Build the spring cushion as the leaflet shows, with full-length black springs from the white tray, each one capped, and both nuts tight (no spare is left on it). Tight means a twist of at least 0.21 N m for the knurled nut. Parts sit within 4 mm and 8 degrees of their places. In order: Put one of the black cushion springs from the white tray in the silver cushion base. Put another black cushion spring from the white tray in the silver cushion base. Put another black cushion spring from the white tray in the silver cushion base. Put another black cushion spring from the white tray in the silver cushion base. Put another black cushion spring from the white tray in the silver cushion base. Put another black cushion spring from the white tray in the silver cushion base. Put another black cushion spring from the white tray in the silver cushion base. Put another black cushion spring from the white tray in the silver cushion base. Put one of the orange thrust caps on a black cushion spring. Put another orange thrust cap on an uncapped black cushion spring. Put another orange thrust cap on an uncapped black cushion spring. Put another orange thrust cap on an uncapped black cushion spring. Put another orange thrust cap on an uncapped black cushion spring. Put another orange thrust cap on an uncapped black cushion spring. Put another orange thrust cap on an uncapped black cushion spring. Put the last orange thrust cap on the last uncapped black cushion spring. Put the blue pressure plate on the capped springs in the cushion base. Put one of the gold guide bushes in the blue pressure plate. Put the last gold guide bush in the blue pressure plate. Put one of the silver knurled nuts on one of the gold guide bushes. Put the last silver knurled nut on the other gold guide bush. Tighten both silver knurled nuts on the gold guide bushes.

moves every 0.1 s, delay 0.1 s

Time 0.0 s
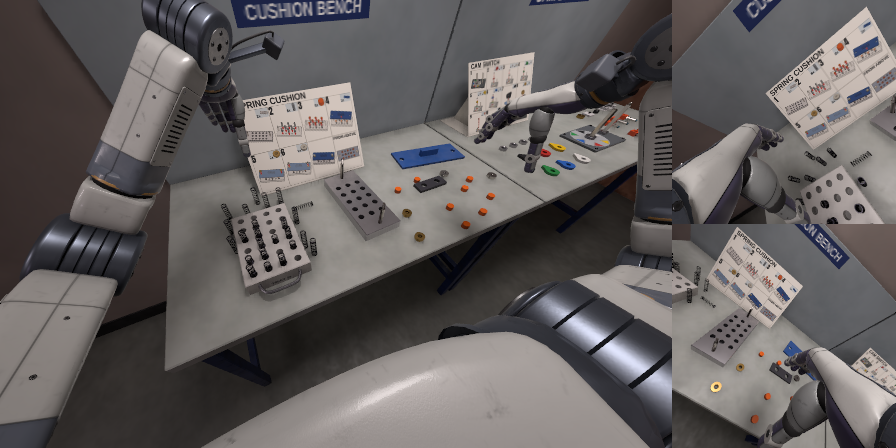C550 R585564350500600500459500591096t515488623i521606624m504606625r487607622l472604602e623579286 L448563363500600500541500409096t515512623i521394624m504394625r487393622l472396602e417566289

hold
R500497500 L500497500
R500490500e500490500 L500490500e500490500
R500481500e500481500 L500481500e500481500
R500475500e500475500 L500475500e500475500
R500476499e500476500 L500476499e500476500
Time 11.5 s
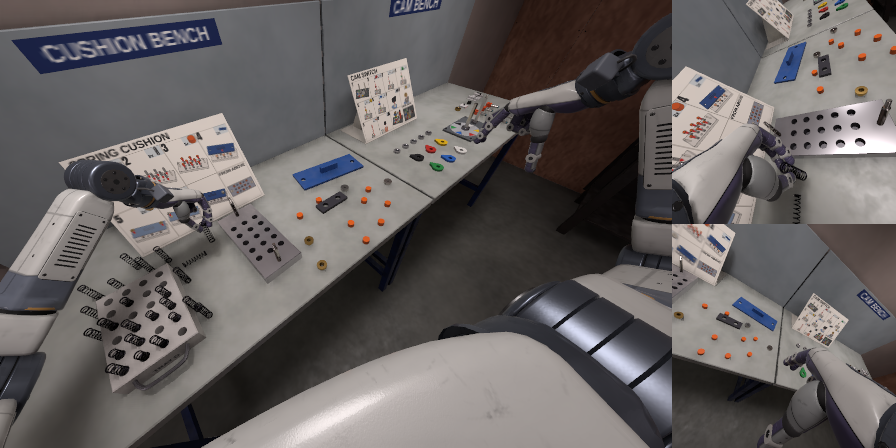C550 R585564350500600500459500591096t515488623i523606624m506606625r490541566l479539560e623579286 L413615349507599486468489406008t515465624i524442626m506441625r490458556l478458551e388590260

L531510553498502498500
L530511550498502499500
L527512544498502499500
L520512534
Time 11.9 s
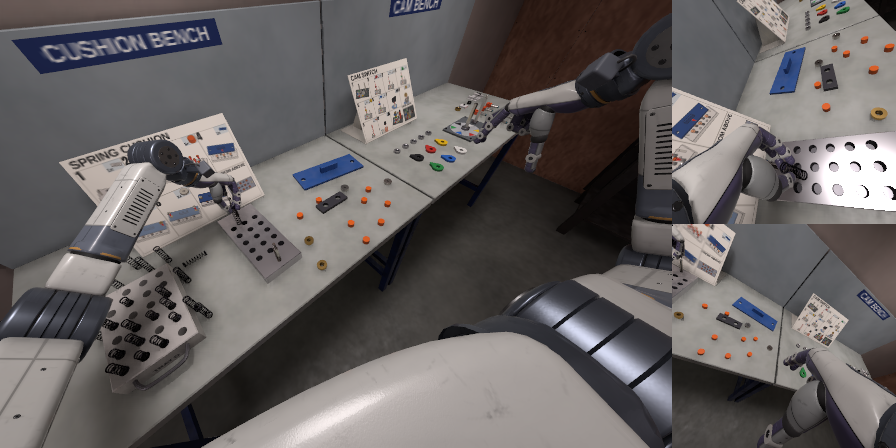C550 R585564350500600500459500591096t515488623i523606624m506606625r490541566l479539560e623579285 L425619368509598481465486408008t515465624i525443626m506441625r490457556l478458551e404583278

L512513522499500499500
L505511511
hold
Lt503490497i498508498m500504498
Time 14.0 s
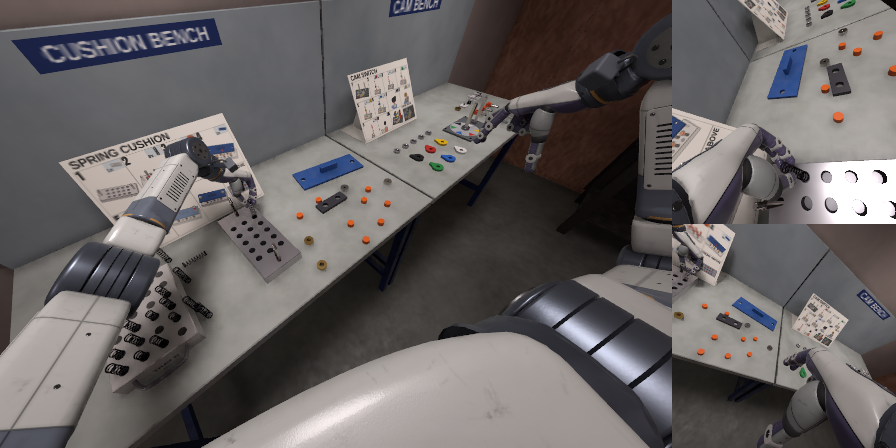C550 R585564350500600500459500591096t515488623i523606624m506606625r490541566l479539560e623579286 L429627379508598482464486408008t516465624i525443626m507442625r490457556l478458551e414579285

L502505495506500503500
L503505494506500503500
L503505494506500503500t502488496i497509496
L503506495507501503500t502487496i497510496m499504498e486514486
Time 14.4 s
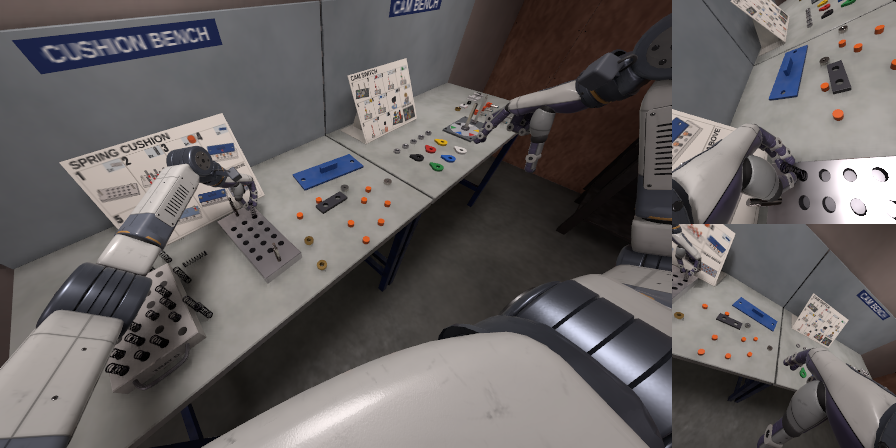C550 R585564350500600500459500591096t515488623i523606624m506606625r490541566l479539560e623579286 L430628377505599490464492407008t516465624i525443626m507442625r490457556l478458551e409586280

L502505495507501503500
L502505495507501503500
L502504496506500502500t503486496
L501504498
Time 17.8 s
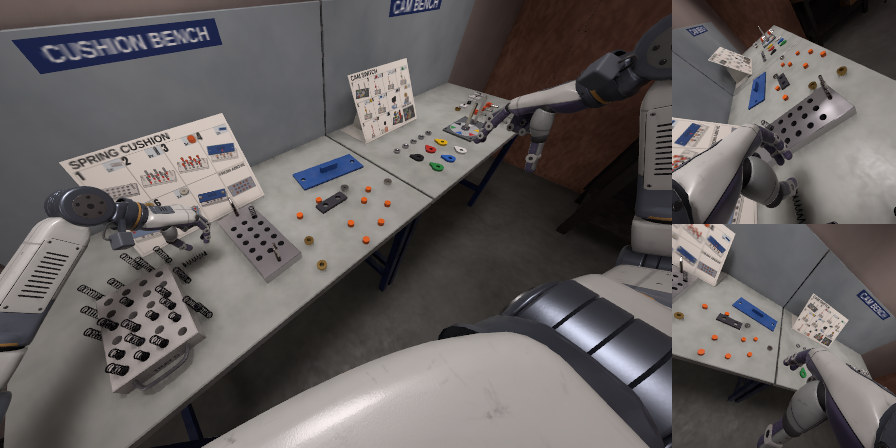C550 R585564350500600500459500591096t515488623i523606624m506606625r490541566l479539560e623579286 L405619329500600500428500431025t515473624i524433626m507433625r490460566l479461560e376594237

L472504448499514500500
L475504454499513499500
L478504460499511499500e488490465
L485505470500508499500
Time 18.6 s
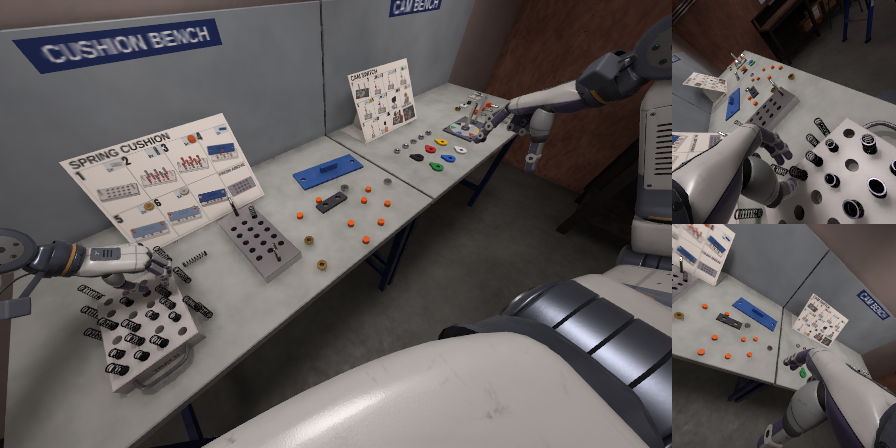C550 R585564350500600500459500591096t515488623i523606624m506606625r490541566l479539560e623579286 L393622306500600500415500447025t515473624i524433626m507433625r490460566l479461560e369590217

hold
hold
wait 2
L499506500
L499511499
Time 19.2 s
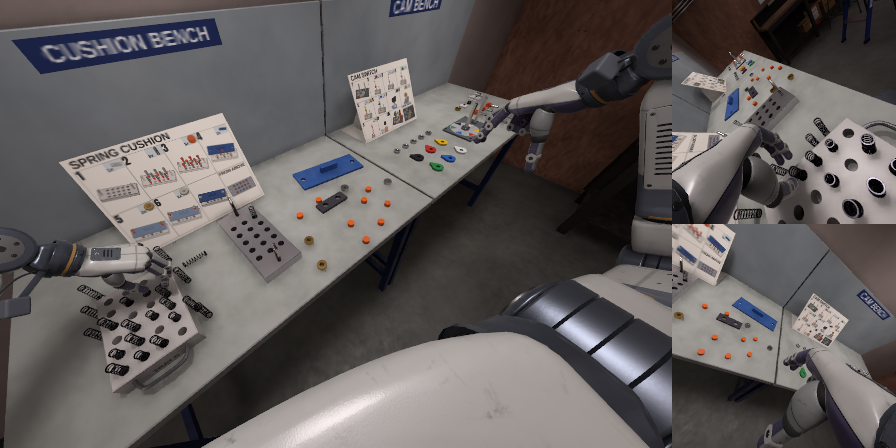C550 R585564350500600500459500591096t515488623i523606624m506606625r490541566l479539560e623579286 L393623306500600500415500448025t515473624i524433626m507433625r490460566l479461560e369590217

L500514499
L500512500t500495500i500507500m500505500
L500509500
L500507500i499507499m500505500
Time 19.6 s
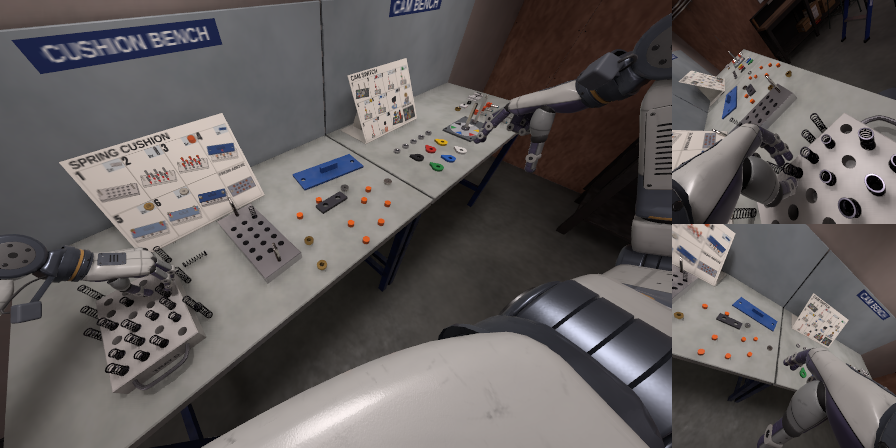C550 R585564350500600500459500591096t515488623i523606624m506606625r490541566l479539560e623579286 L393627306500600500415500447017t515470624i524438626m507437625r490460566l479461560e369592216

L500504500t500496500i499507499m500505500
L500502500t500496500i500506500m500505500
Lt500501500i500501500m500505500
Lt500497499i500501499m499501499
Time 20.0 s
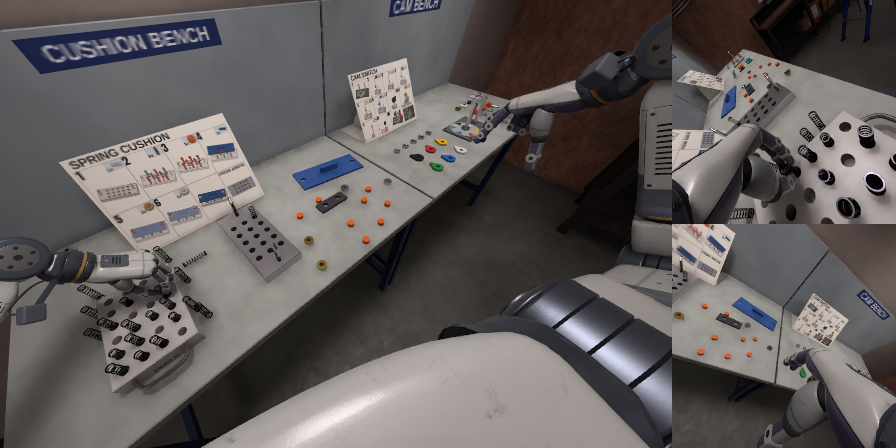C550 R585564350500600500459500591096t515488623i523606624m506606625r490541566l479539560e623579286 L393628306500600500415500448011t515468625i524443626m507442626r490460566l479461560e370592216

Lt501491497i499503498m499503498r500500499l500500499
Lt501488497i499505499r500500497l500500497
Lm500504498
Li499505498r500500497l501500497
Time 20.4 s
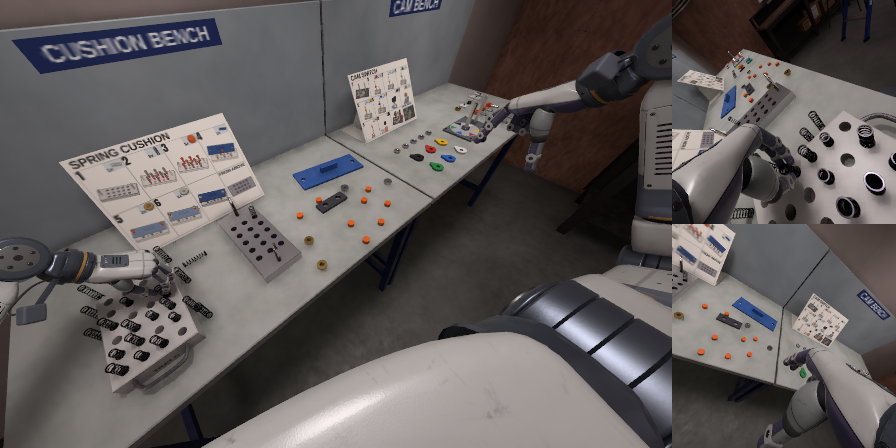C550 R585564350500600500459500591096t515488623i523606624m506606625r490541566l479539560e623579286 L393628306500600500415500448009t516466624i524443626m506441625r490460563l479461557e370592216

Lt500492498i499506498m500505498r500500497l501499498
L500491500t500491497l501499498
L500475500r500500497l500500498
L502459504l500500498
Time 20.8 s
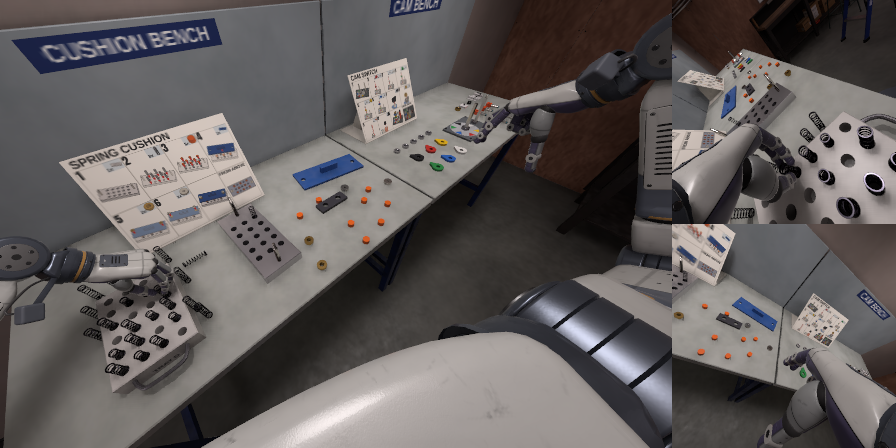C550 R585564350500600500459500591096t515488623i523606624m506606625r490541566l479539560e623579286 L393625306500600500415500447008t515466624i524444626m506441625r490460560l479460554e369591217

L507452510499500500500t500490497i498505498r500499497l500500498
L515460522498500501500l500499498
L524477536496500501500m500506498
L530494547494500501500i499506498r499499498l500499499
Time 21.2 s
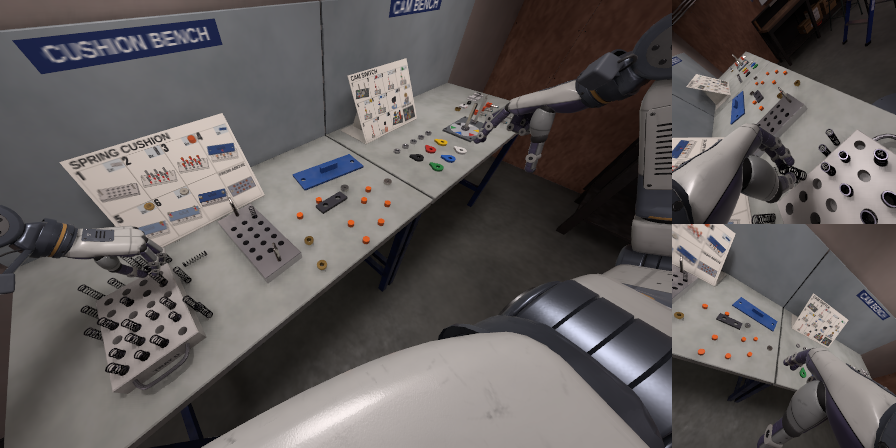C550 R585564350500600500459500591096t515488623i523606624m506606625r490541566l479539560e623579286 L397610313499600498415498447008t515466624i524443625m506441625r490459557l479459552e369588228

L533504551494500501500t501489497l500499499
L533507551495500501500m500506497r500499499
L533510550495500502500t501487496i498507497r500498499
L532510549495500502500
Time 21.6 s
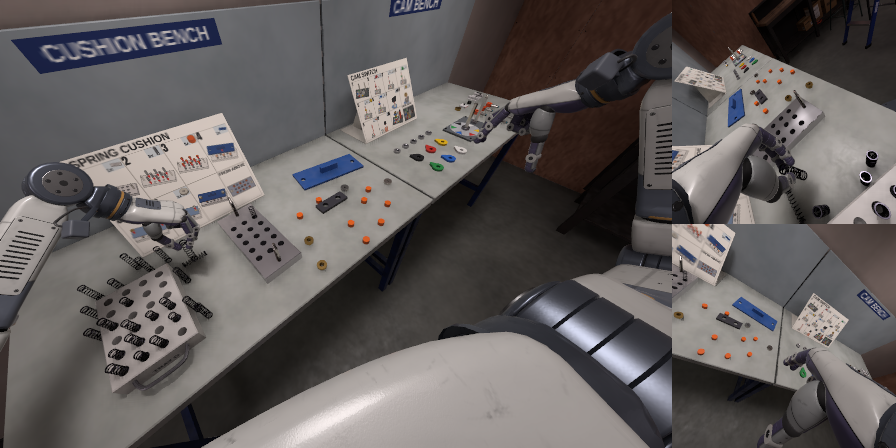C550 R585564350500600500459500591096t515488623i523606624m506606625r490541566l479539560e623579286 L409612332498599490415493448008t515466624i524444625m506442625r490458556l478458551e379588250

L533512550495500502500
L532513550496500501500
L532514549496500501500
L529514545496500501500
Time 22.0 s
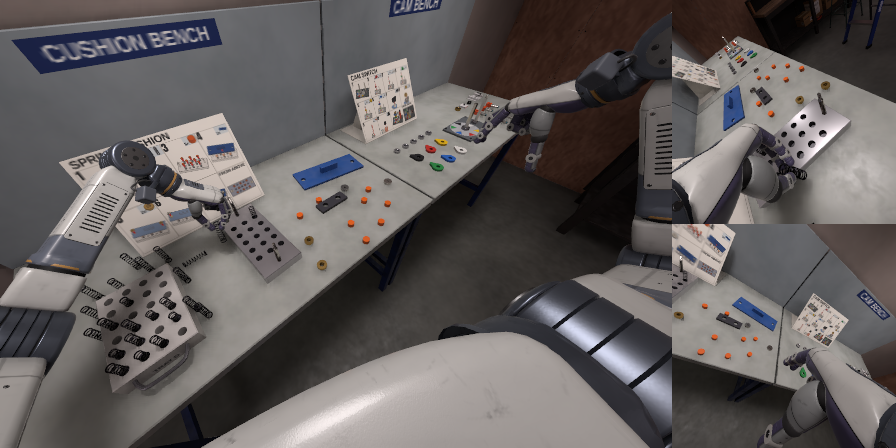C550 R585564350500600500459500591096t515488623i523606624m506606625r490541566l479539560e623579285 L422617350497598483415488449008t515466624i524444625m506442625r490457556l478458551e393584270

L526514540497500501500
L519514531498500501500
L512514519499500501500
L505511509
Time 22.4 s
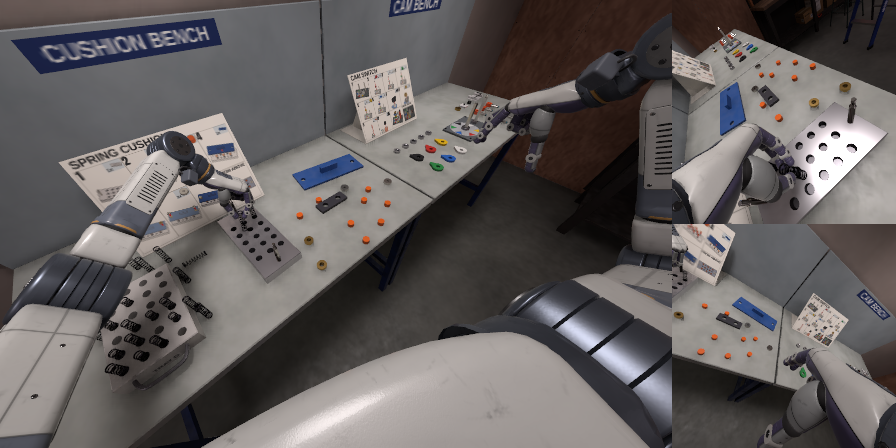C550 R585564350500600500459500591096t515488623i523606624m506606625r490541566l479539560e623579285 L430622362496597478415485449008t515466624i524444625m506442625r490457556l478458551e408577282

hold
hold
L500500500
hold
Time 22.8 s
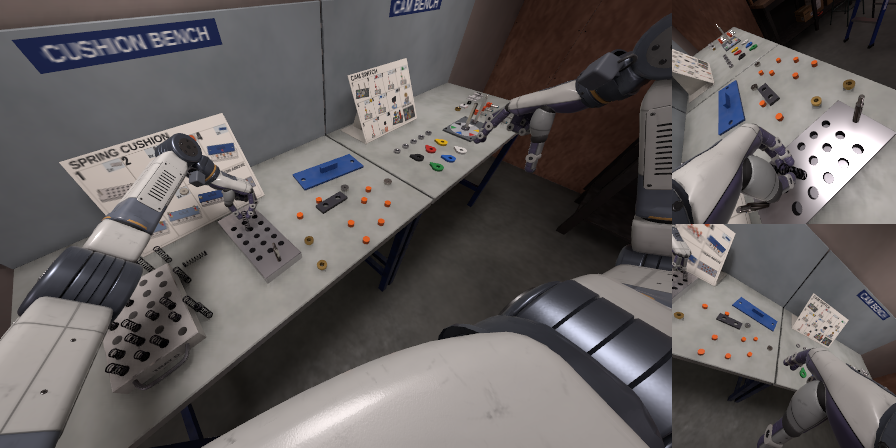C550 R585564350500600500459500591096t515488623i523606624m506606625r490541566l479539560e623579286 L430624363495598478415485449008t515466624i524444625m506442625r490457556l478458551e410577283

hold
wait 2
L500501501
L501503502
L501504504
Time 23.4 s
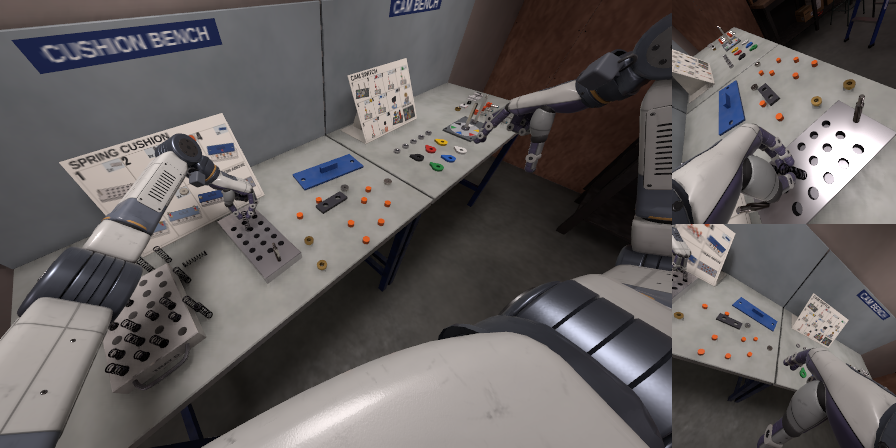C550 R585564350500600500459500591096t515488623i523606624m506606625r490541566l479539560e623579286 L430624363495598479415485449008t515466624i524444625m506442625r490457556l478458551e410577283

L501503505
L501503505
L501503505
L501503504
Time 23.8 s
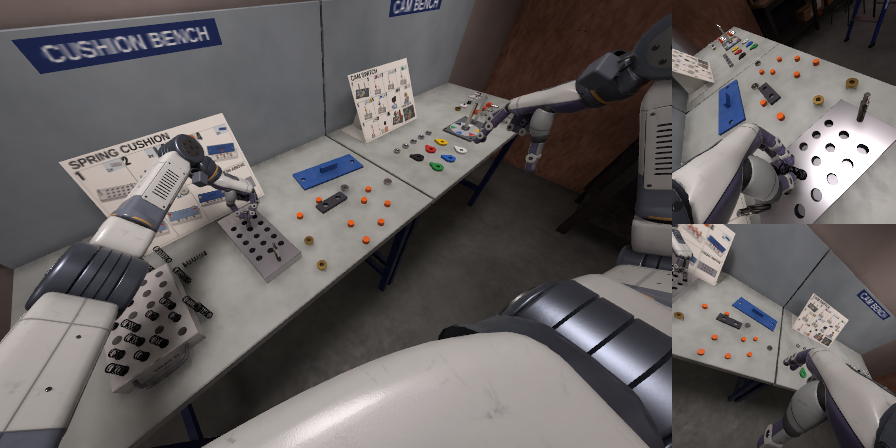C550 R585564350500600500459500591096t515488623i523606624m506606625r490541566l479539560e623579286 L431625365495598479415485449008t515466624i524444625m506442625r490457556l478458551e413576285

L501502505
L501503503501500500500
L500504501502500500500
L499505497504500499500
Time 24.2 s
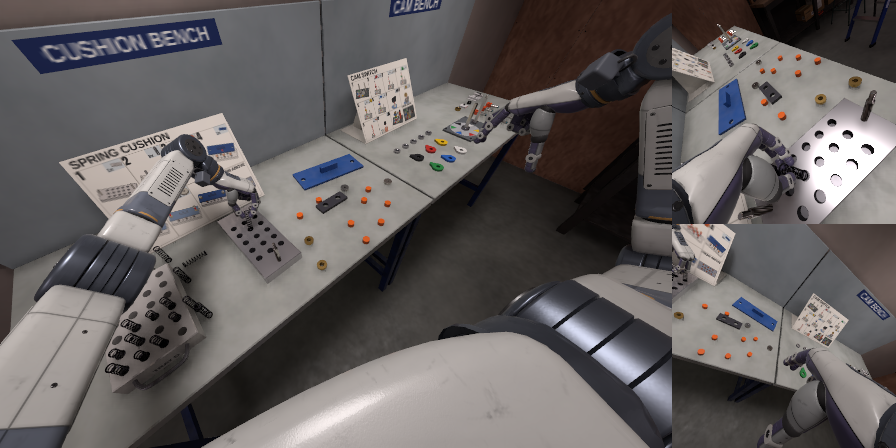C550 R585564350500600500459500591096t515488623i523606624m506606625r490541566l479539560e623579286 L431626366495598479415485449008t515466624i524444625m506442625r490457556l478458551e414575286

L499505495505500499500
L499505494506500499500
L499505494507500498500
L499504494507501498500e481515483
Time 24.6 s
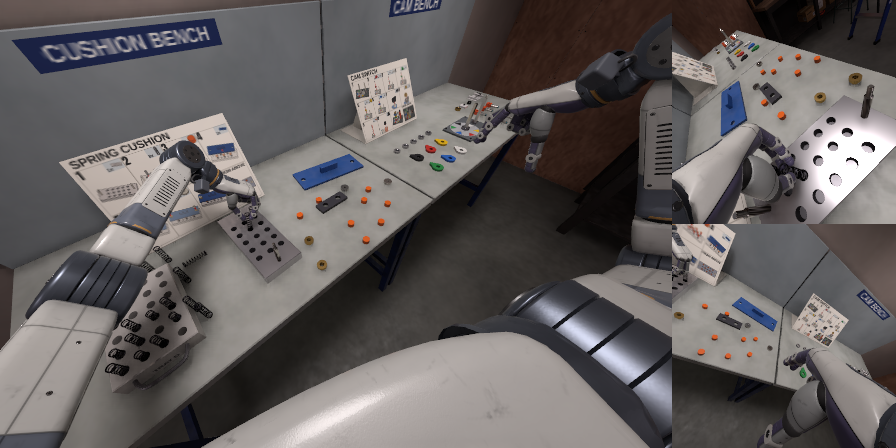C550 R585564350500600500459500591096t515488623i523606624m506606625r490541566l479539560e623579286 L431628365496599486415489449008t515466624i524444625m506442625r490457556l478458551e408582281

L499505494508501498500
L499504495508501498500
L499504496507500498500
L499504497506500498500
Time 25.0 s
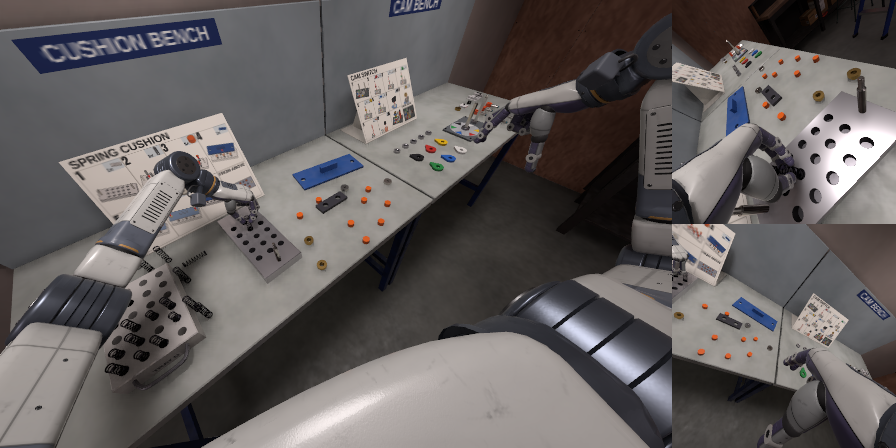C550 R585564350500600500459500591096t515488623i523606624m506606625r490541566l479539560e623579286 L430629363499600496414497449008t515466624i524444625m506442625r490457556l478458551e402587274

L500505498
hold
L500502500
L500502500
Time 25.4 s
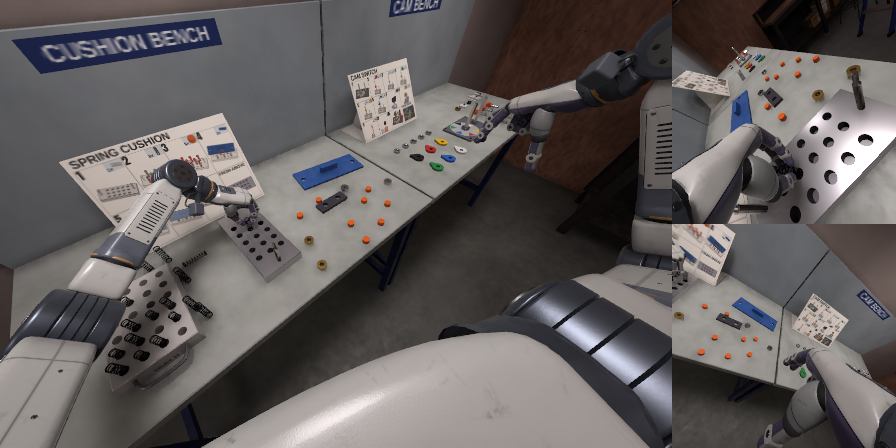C550 R585564350500600500459500591096t515488623i523606624m506606625r490541566l479539560e623579286 L430631362500600500414500449008t515466624i524444625m506442625r490457556l478458551e401589273

hold
L500500500t500488496
hold
hold
hold
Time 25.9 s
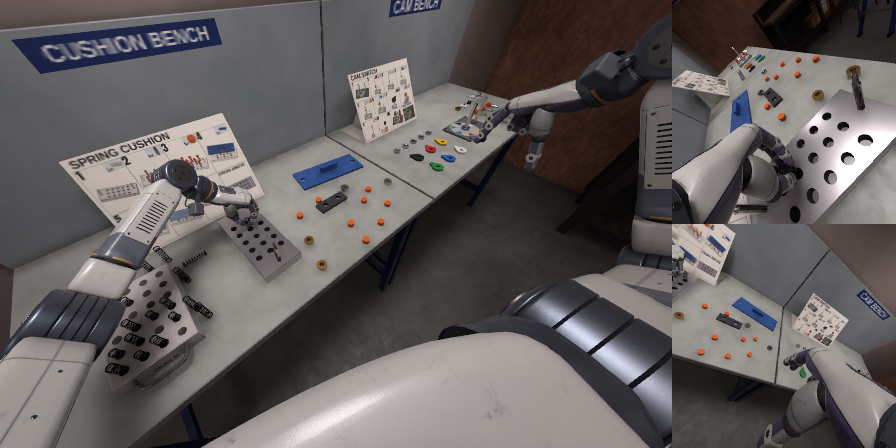C550 R585564350500600500459500591096t515488623i523606624m506606625r490541566l479539560e623579286 L430631362500600500414500449008t515466624i524444625m506442625r490457556l478458551e401589272

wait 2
Lt500490497i499505498m500505498
L500499500t500496499i500502499m500502499
Lt500501500i500499500m500499500
Lt500503500i500497500m500497500
Lt500505500i500495500m500495500
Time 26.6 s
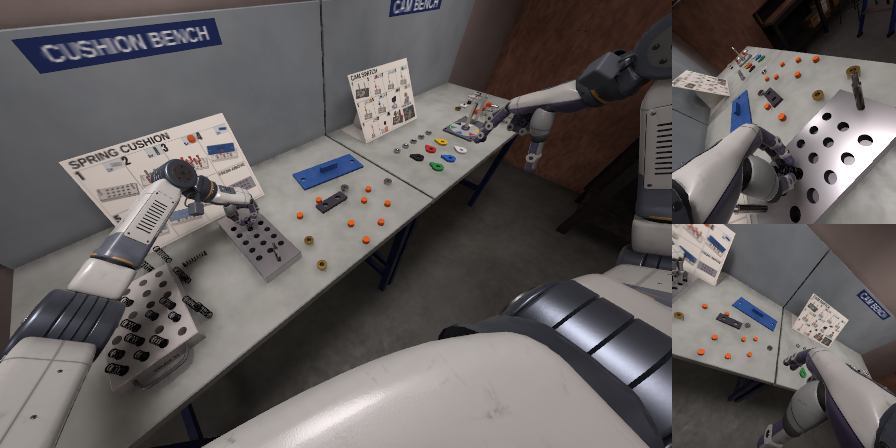C550 R585564350500600500459500591096t515488623i523606624m506606625r490541566l479539560e623579286 L430630362500600500414500449012t515468624i524442625m506440625r490457556l478458551e401589272

Lt500507500i500490500m500493500r500501502l500501501
Lt500505500i500493500r500502506l501502505
Lt500502500m500497500r500502504l500501504
L500493500r500503504l500501503
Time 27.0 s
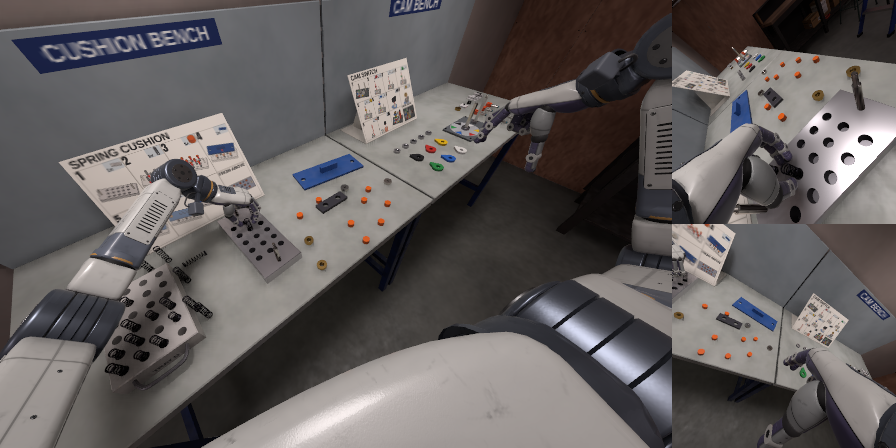C550 R585564350500600500459500591096t515488623i523606624m506606625r490541566l479539560e623579286 L430630362500600500414500449025t515473624i524434625m506433625r490459560l479460555e400589272

L498476498r500502504l501502503
L493462491500497500500
L482461477500493500500l501501502
L472470463500489500500r500499502l500500501
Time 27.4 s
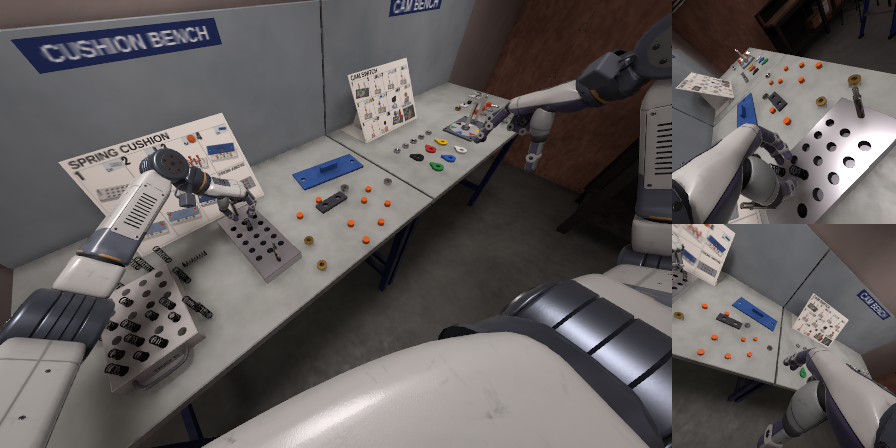C550 R585564350500600500459500591096t515488623i523606624m506606625r490541566l479539560e623579285 L428619359500600500416500445025t515473624i524434625m506433625r490461564l479462558e395587269

L464483454500486500500
L461492451500485500500l500499501
L461499450499485499500
L461501450499485499500r500500501l500499501
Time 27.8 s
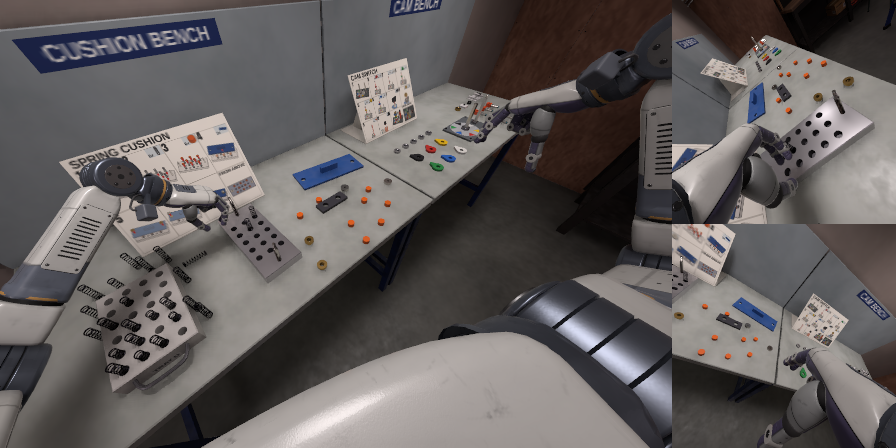C550 R585563350500600500459500591096t515488623i523606624m506606625r490541566l479539560e623579286 L414614341500600501428500431025t515473624i524434625m506433625r490460565l479461559e381591250

L461503449499485499500e471500439
L461504450499485500500
L461506450499485500500
L461506450500484500500
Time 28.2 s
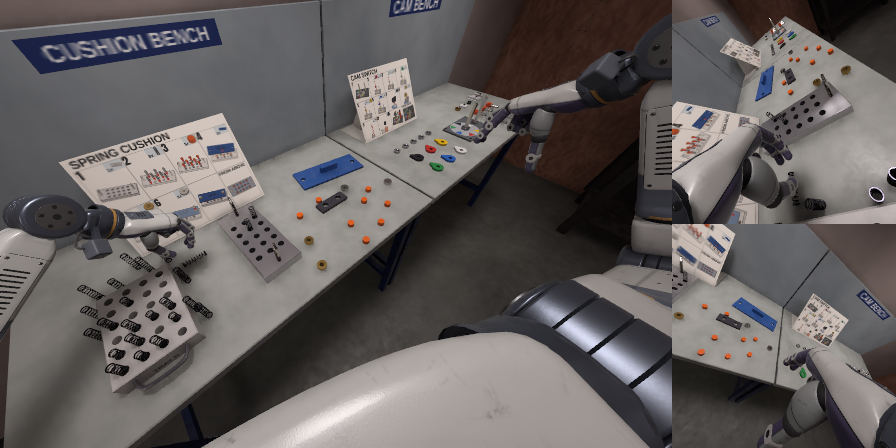C550 R585564350500600500459500591096t515488623i523606624m506606625r490541566l479539560e623579286 L399616322500600500443500418025t515473624i524434625m506433625r490460566l479461560e371590227

L461507450500485500500
L461507450500485500500
L461508450499485500500
L463507453499485500500
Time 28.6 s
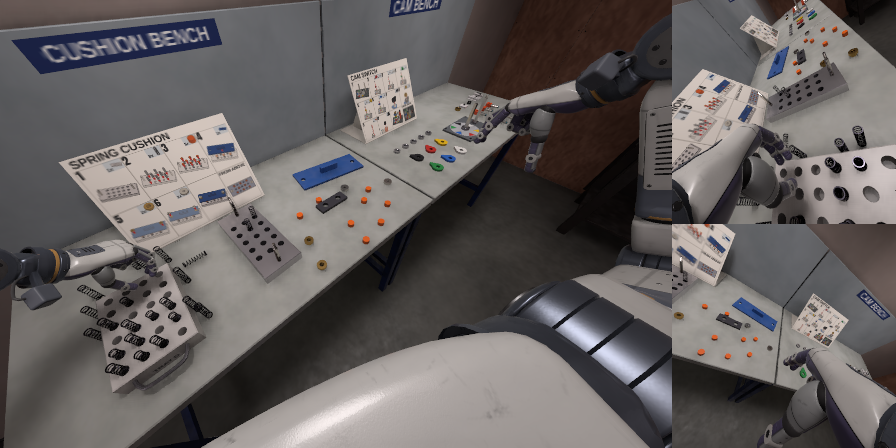C550 R585564350500600500459500591096t515488623i523606624m506606625r490541566l479539560e623579286 L384619303500600500461500408025t515473624i524434625m506433625r490460566l479461560e366583201

L466507457499487500500
L472507465500489500500
L481507475500493500500
L488507485500495500500
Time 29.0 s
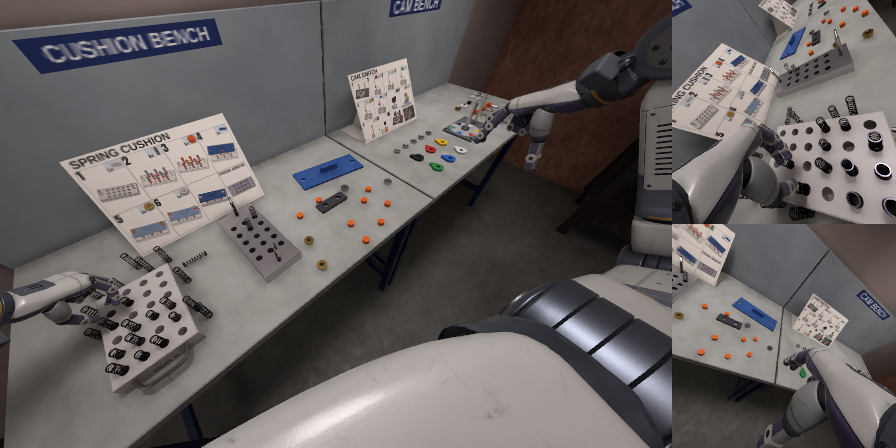C550 R585564350500600500459500591096t515488623i523606624m506606625r490541566l479539560e623579286 L373621289500600500475500403025t515473624i524434625m506433625r490460566l479461560e365568185

hold
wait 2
L500500500
hold
hold
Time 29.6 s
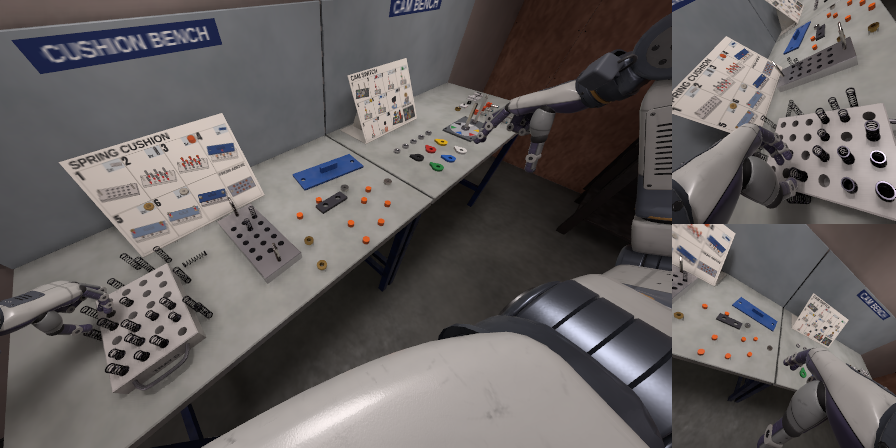C550 R585564350500600500459500591096t515488623i523606624m506606625r490541566l479539560e623579286 L371622288500600500477500403025t515473624i524434625m506433625r490460566l479461560e365566183

hold
L500505498
L499510497
L499513497
L499512499t500496500i500504500m500505500
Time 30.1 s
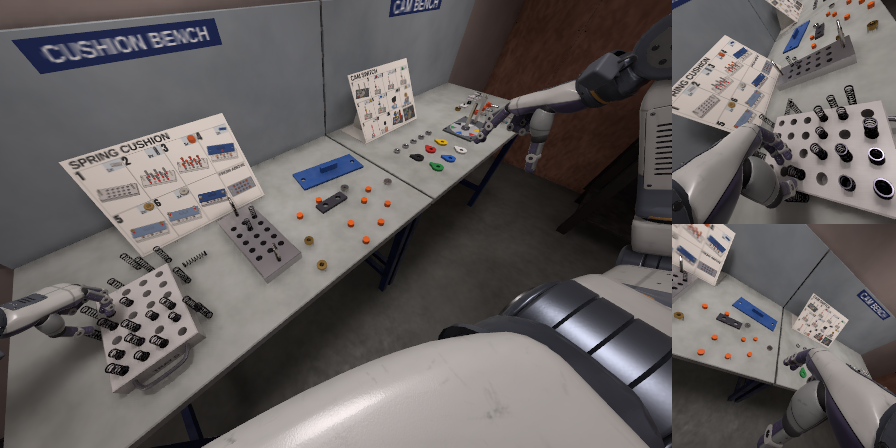C550 R585564350500600500459500591096t515488623i523606624m506606625r490541566l479539560e623579286 L371625287500600500477500403025t515473624i524434625m506433625r490460566l479461560e365566183

L500510500
L500508500t500496500i500504500m500505500
Lt500496500i500504500m500505500
L500502500i500504500m500505500
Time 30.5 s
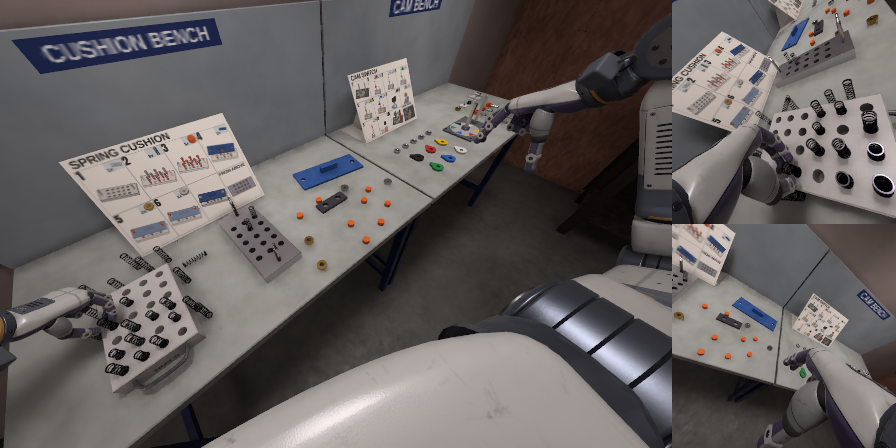C550 R585564350500600500459500591096t515488623i523606624m506606625r490541566l479539560e623579286 L371628287500600500477500403015t515468624i524438625m506439625r490460566l479461560e365567183

Lt500496500i500504500m500505500
Lt500501500i500504500m500506500
Lt500498499i499501500m500502499
Lt501492498i499502499m500503498r500500498l500500499
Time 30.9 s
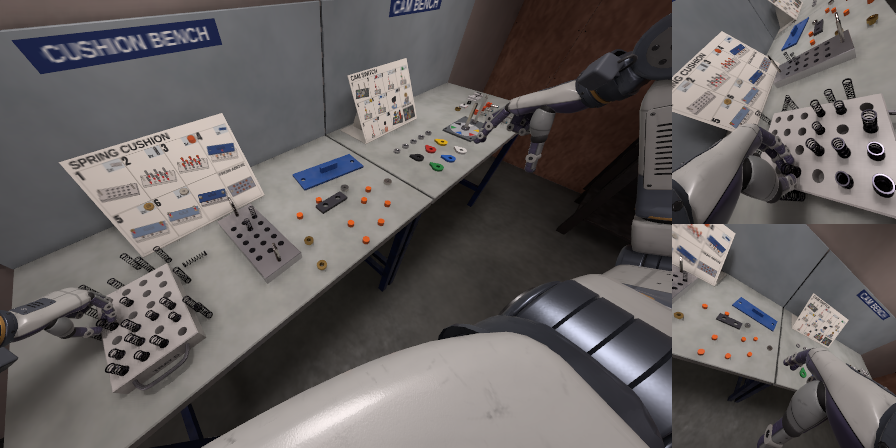C550 R585564350500600500459500591096t515488623i523606624m506606625r490541566l479539560e623579286 L371628287500600500477500403011t515469624i524442625m507444626r490460566l479461560e365567183

Lt502485495i499504498m499504497r500500497l501500497
Lt501485495i499505498m499505497r500500497
Li499507498m499506497r500500497l501499497
L500490500i498509497r500500497
